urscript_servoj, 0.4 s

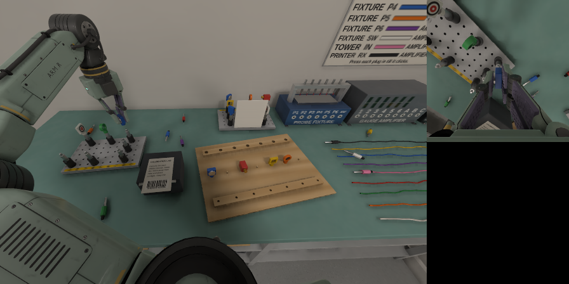R joints -61 108 74 78 -105 -109 120, 746 185 134, -1 0 -100, 61 -79 0, 12. Torso joints 569. Base. Camera 235 -20 452, 69 -18 -70, -25 -97 0
servoj([-1.0629, 1.8820, 1.2933, 1.3605, -1.8350, -1.9000, 2.0980])
rq_move(229)
set_torso([0.569])
set_base([0.000, 0.000, 0.0000])

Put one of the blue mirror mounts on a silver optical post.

servoj([-1.0650, 1.8728, 1.2978, 1.3706, -1.8250, -1.8915, 2.0954])
rq_move(254)
